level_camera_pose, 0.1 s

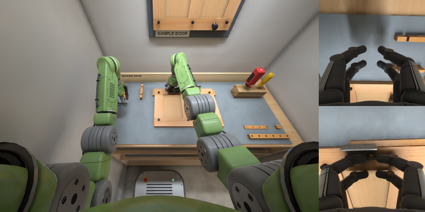R 102 647 556, -1 100 0, 100 1 0, 16, tips 19 -16 131, 18 16 131, -18 15 131, -18 -15 130. L -219 582 429, 0 100 0, 0 0 100, 22, tips 19 19 146, 18 -19 147, -18 -20 147, -18 20 146. Base. Head 0 56. Camera 684, 0 83 56, 100 0 0
R526662389499600500600501500016t500500500i500500500m500500500r500500500 L445645357500600500500500600022t500500500i500500500m500500500r500500500 B500500500 E500500

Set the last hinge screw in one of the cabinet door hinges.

R527659389499600500600501498016r500499501 L445645357500600500500500600023i500500501
